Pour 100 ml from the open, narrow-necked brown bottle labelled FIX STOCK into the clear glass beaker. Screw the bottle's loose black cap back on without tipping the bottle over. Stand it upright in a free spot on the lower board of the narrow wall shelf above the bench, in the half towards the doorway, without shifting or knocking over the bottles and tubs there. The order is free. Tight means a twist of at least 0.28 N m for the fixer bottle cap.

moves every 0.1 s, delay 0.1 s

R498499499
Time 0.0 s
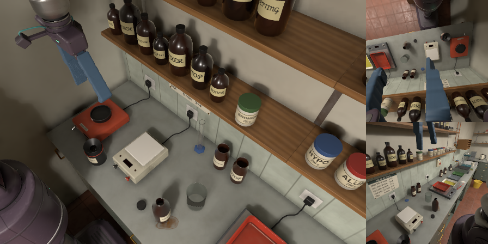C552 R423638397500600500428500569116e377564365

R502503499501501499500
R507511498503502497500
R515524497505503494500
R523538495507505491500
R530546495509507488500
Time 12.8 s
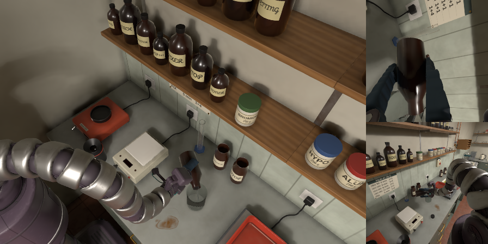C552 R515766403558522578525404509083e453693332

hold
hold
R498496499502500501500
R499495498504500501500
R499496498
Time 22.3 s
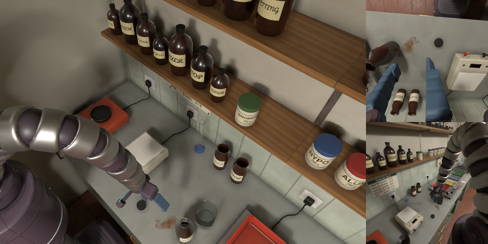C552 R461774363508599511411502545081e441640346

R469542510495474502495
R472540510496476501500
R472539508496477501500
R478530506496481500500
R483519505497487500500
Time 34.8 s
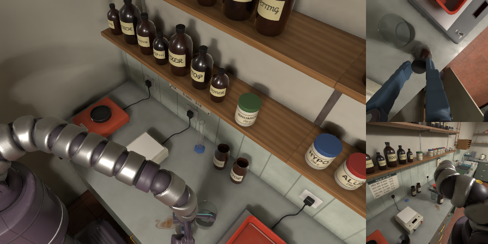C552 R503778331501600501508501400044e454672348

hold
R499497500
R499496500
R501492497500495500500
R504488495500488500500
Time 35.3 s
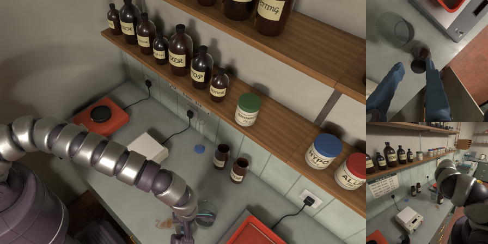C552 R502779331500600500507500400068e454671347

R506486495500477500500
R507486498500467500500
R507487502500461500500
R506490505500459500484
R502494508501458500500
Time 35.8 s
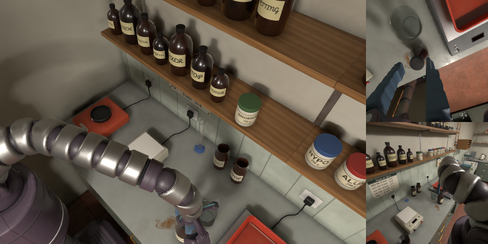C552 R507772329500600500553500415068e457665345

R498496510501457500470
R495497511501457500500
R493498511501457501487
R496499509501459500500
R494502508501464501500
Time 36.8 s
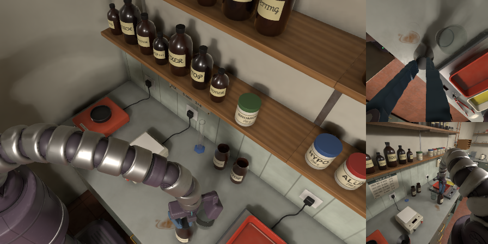C552 R506773337500600499597500525026e460657342

R498510500
hold
hold
R498511500500503501500
R498512500500508501500
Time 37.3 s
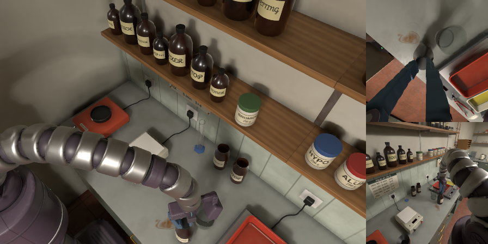C552 R506773337501600500597499525026e460658342

R498512498500516500500
R497513497499524500500
R497512495499529501500
R496512495500530501500
R496512495500527501500
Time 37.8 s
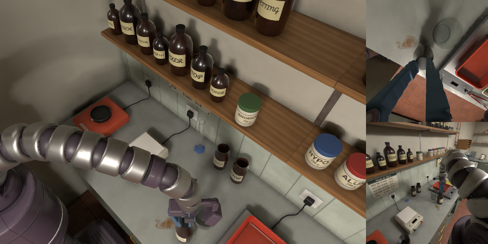C552 R506773336501600500600499494026e460659343

R495512496499523501500
R494512498499514501500
hold
hold
R495508500
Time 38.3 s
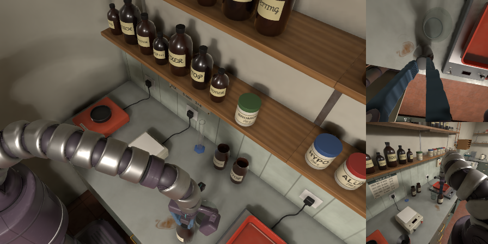C552 R506774335502600500593498465026e458661344

R495503500500499502510
R497496502500490502500
R500491504500480501527
R504488506500469500500
R506489508500461500517
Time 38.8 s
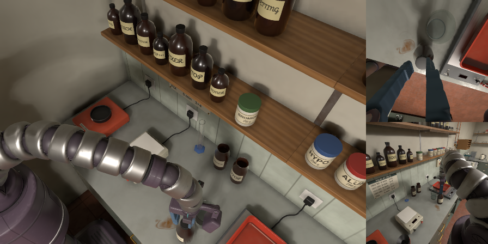C552 R507772336500600500598500480050e459659344

R505493510501457501500
R502496512501457501515
R499497513500457498500
R496498512498459495514
R494500508495463491500
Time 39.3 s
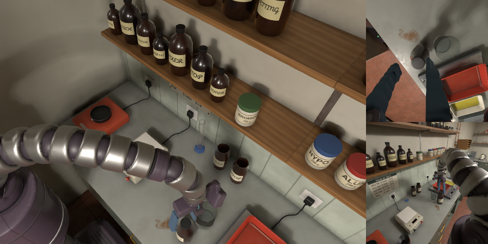C552 R509770341501600499584500555078e461655345

R493501505494469487514e479486500
R494500505496476487500e476492494
R494500507498485491500
R496500503498491493500
R496500501498493494500
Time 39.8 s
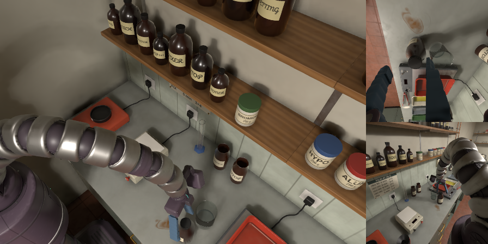C552 R507771345523597495543494590102e452648344

R497498502498492494500
R496499503499491494500
R497498503499492493500
R495499503499493494511
R495499503500493495500
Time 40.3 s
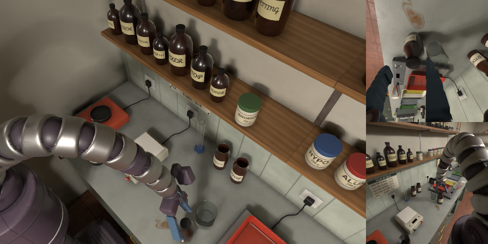C552 R506771347536593495528495596102e450646348

R495500503501494496500
R496500502500494496500
R496501502499494496500
R495501502499494495500
R495501501500494495500
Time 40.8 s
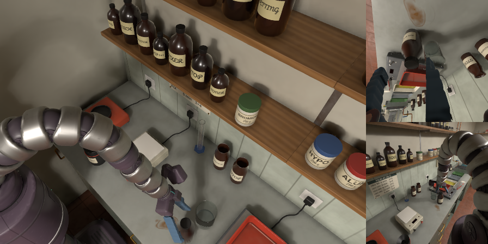C552 R505772348545590497515496599113e445648356

R496500502500494495500
R497499502499494495500
R497499502498494495503
R496499503498492494500e485514512
R495500503498490493500e486517509
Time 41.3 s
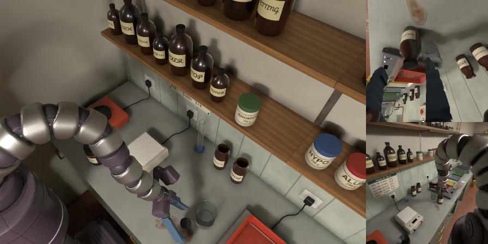C552 R503773348553585501503497600116e438655364

R496500501498493494500e488515508
R497499499499497497500e495507503
hold
hold
hold
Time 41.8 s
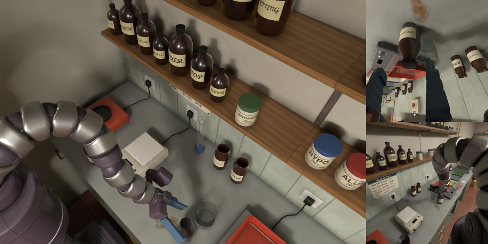C552 R502773349559581504493500600116e433660367

hold
hold
R499498502
hold
hold
hold
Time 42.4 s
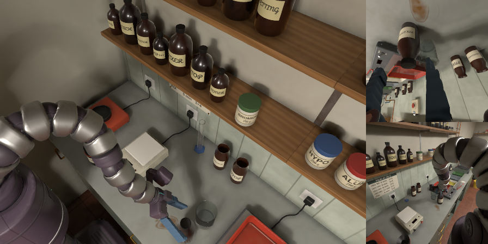C552 R502773349559581504493500600116e433660368

R499504500500500497500e498511502
R501511500501500493500e495524503
R503520499501500489500e494537502
R504525498501500486500e496547497
R504527497502500484500e501550489
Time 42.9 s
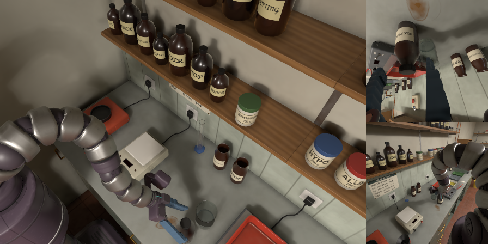C552 R504780350567574505493500600116e432669368

R505526498502500483500e510549481
R504525497501500484500e515548474
R503524496501500484500e514551466
R503521496501500484500
R502519497501500485489
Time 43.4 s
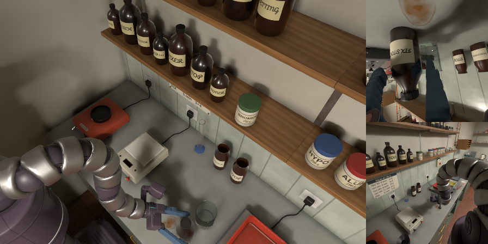C552 R507796349585552506493500600116e436695358

R500513496502500489500
R499507495502499493485
R499502495
R498499497
R499497498
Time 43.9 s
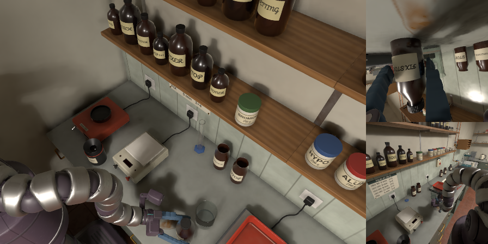C552 R508802347592539506493500600100e437713344

R499498499500500499500
hold
R498498500500500500460
R499498500500500500460
R499498500500500500460
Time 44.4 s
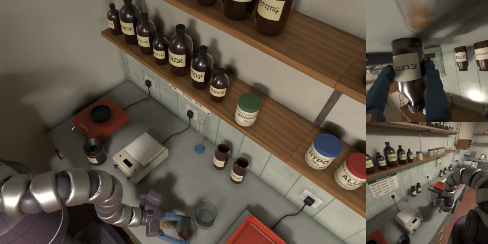C552 R508802346592539506493500600088e437713342

R499498500500500500460
R498498500500500500490
R498498500500500500490
R498498500500500500490
hold
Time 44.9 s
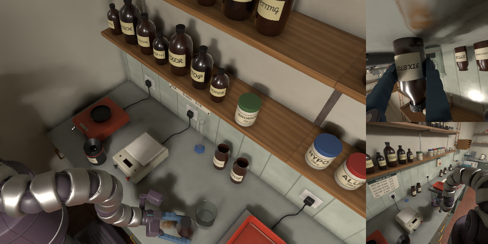C552 R508802346592539506493500600081e437713342

hold
R499498500
hold
hold
hold
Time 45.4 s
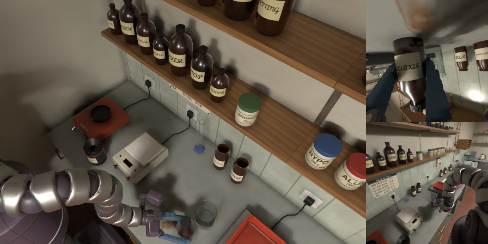C552 R508802346592539506493500600081e437713342

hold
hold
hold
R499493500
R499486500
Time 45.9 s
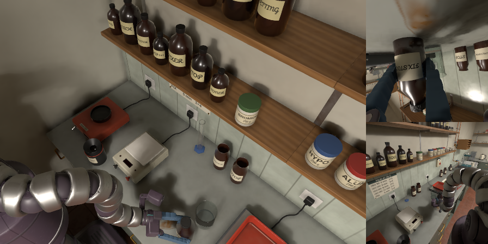C552 R508802346592539506493500600081e437713343

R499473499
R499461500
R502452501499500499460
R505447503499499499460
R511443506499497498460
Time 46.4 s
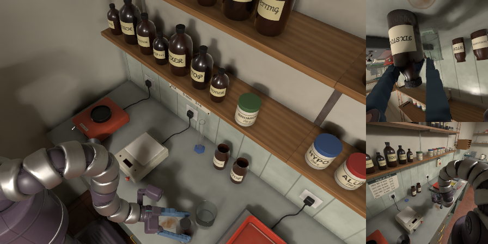C552 R508783346591540508491499600083e435699355

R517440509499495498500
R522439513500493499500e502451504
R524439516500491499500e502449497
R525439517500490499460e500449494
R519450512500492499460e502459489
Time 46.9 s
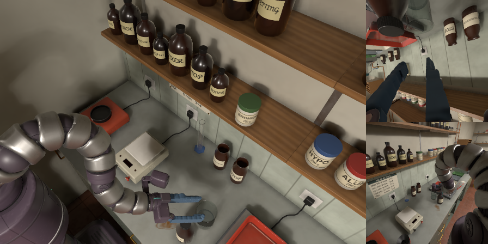C552 R519752352590539520478500598048e434673362

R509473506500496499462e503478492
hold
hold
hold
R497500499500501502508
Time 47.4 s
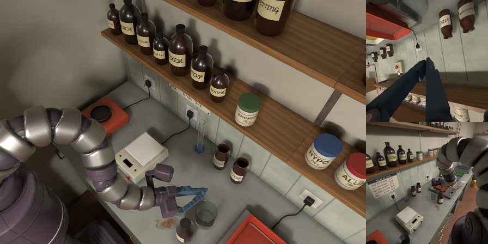C552 R523743355589539525473500596000e434662359

R495503499499502505527
R493507498498503509500
R491510498498504513533
R489512497498506516500
R489512497497506516533
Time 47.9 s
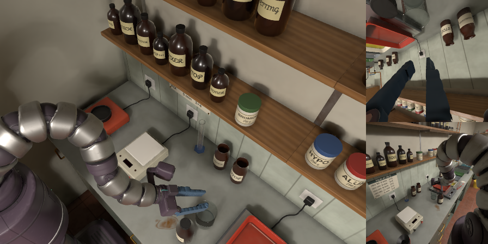C552 R520747354583553520478498598046e434657361

R489512498497506516500
R489511498497506516533
R488512497497506517500
R488512496497505517534
R488512495497505515500
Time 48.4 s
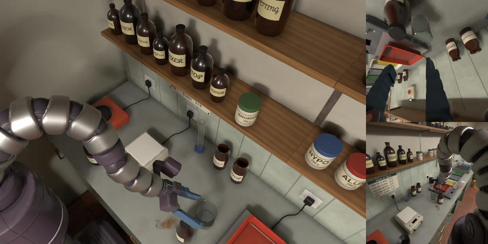C552 R515755353565576508490498599096e437645361

R486513495497505513513
R483518496498504510500
R481522496499502507500
R480525496
R481524497
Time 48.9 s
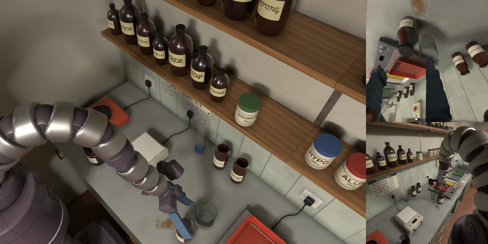C552 R507765350550586502497500600116e443643355

R485518497
R490510498
R494504498
hold
hold
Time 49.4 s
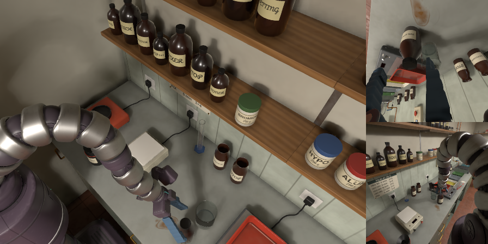C552 R502773349550587502497500600116e442651359

R498498500
hold
hold
hold
R498498501
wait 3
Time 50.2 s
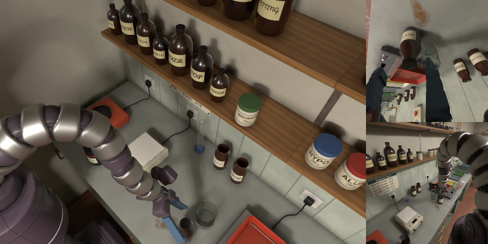C552 R502773349550587502497500600116e442651359

R499504500500500497500
R500510500500500493500
R502517501501500488500e484541519
R503522500501500484500e483552516
R504525499501500481500e488557509
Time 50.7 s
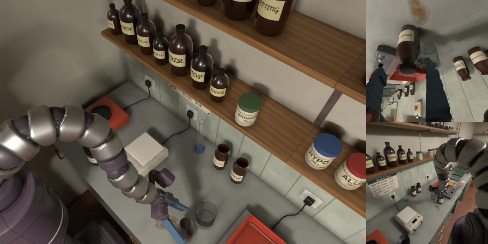C552 R503779349560580502497500600116e438661364

R505524499501500480500e496558499
R504524497500500480500e501558490
R503523497500500481500e502558482
R502523497501500482500
R503522499502500483490
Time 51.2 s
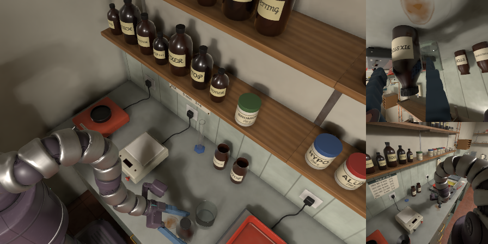C552 R506794348583556503496501600116e436690362

R502518498501500486500
R500512495501500489485
R499505495501499493500
R498501496
hold
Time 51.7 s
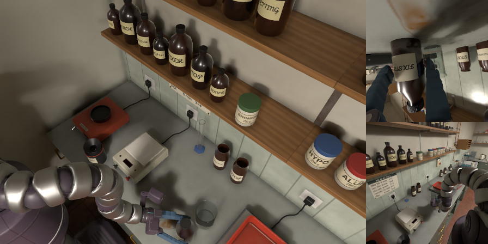C552 R508802346592540503497500600100e437712348

R499498499
hold
R499498500500500499460
R499498500500500499460
R498498500500500500460
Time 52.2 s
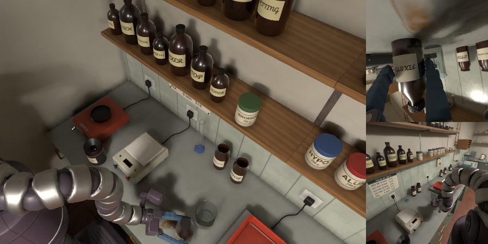C552 R508802346592539503496500600092e437713345

R498498500500500500460
R499498500500500500490
R499498500500500500490
R499498500500500500490
hold
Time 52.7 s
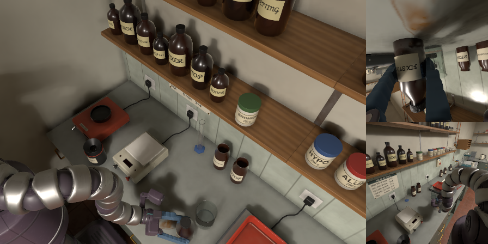C552 R508802346592539503497500600082e437713345

hold
hold
hold
hold
R499497500
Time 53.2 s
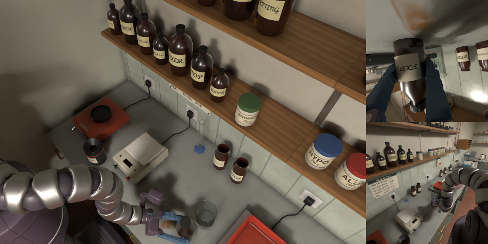C552 R508802346592539503497500600082e437713345

R499493500
R498487500
R499474500
R499462501
R502450502499500499500
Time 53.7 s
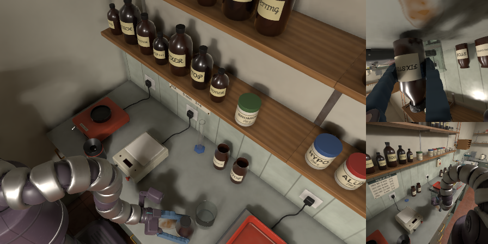C552 R507795346591540504496499600082e437708350

R505444503499499498500
R512440506499497498500
R518440510499495498500
R522439513499492498500
R524436515500490498500e505450491
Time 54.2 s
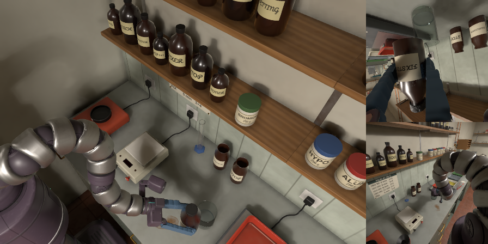C552 R513766349591541510489499599082e433684365

R525436516500489498500e507447484
R525436517500489498500e503450485
R525436516500488498500
R523437514499489498500
R523437514500489498500
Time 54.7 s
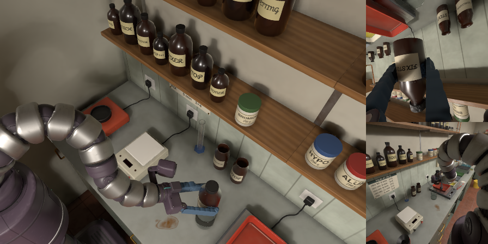C552 R527733357587540529468499595082e434656359

R523438514500489499500
R524436515501488498500
R523437514500489498500
R522437513501490498500
R521436512501490498500
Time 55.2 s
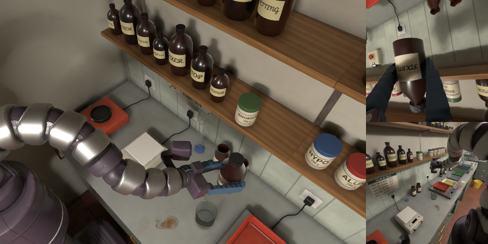C552 R541700366579541547449499586082e435634346

R518437510501492498500
R513439508501495498500
R508443506
R505447505
R502461502501500498500
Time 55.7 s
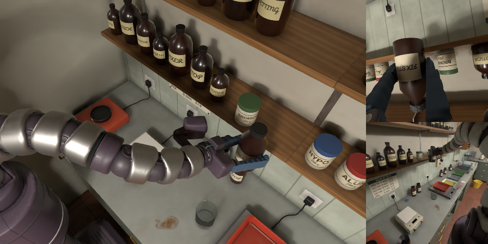C552 R550670370574541554441500580082e437618335

R502472502
R501485500
hold
hold
hold
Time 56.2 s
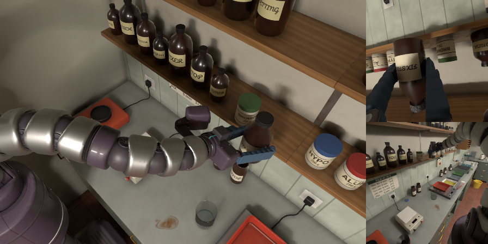C552 R551661371574539555440500580082e436614334

R502498504499499500500
R508498507499498499500
R516498510500496499500
R521498514501495499500
R524498516501496498500
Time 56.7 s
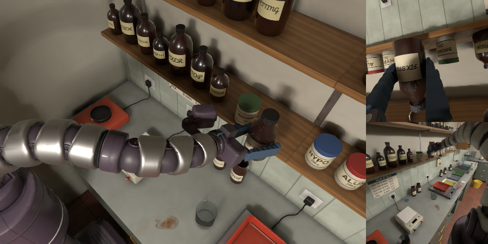C552 R556661374571541558437500577082e441617330

R524497519501497497500
R522497520
R521499519
R521498519
R520499518
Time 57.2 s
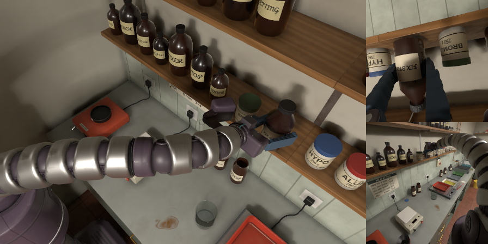C552 R570663384568540561433500574082e456630329

R515503514
R509504509
R502506502
R498505500
R496502500
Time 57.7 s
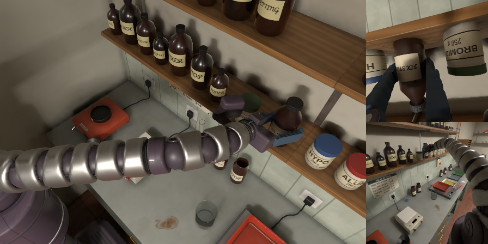C552 R576666389569539561434500575082e463640334

R496503500500500501518
R498503502
hold
hold
hold
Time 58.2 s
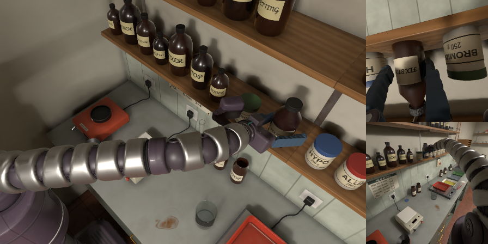C552 R576667390569539561434500575100e463641334

hold
hold
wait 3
R496497500
hold
hold
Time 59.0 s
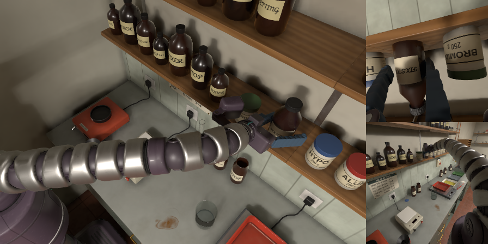C552 R576667390569539561434500575100e463641334

R497498500
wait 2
R496497501
R494496501
R488494497e494494493
R483494491e488489488
